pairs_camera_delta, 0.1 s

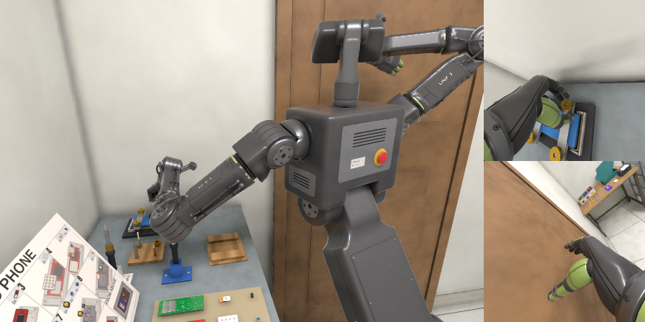R 516 -376 1064, 10 -18 98, 98 21 -6, 96, tips 15 -12 123, 21 106 124, 4 106 125, -13 107 122, -28 104 102. L -301 181 1123, 2 95 31, 71 21 -68, 32, tips 15 -24 124, 23 -70 125, 6 -70 125, -10 -40 66, -21 -39 59. Base. Camera 578, -2 -95 -32

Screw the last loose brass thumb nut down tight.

R: position x=+0 y=+0 z=+0 rotation rx=-0.1 ry=+0.0 rz=+0.0 | L: position x=+0 y=-1 z=+1 rotation rx=-0.8 ry=-21.9 rz=-6.8 grip=-6 thumb thumb_x=+0 thumb_y=-3 thumb_z=+0 index index_x=+0 index_y=+1 index_z=+0 middle middle_x=+0 middle_y=+1 middle_z=+0 ring ring_x=-1 ring_y=+0 ring_z=+0 little little_x=+1 little_y=+0 little_z=+1 | base forward=+0 left=+0 turn_left=+0.0
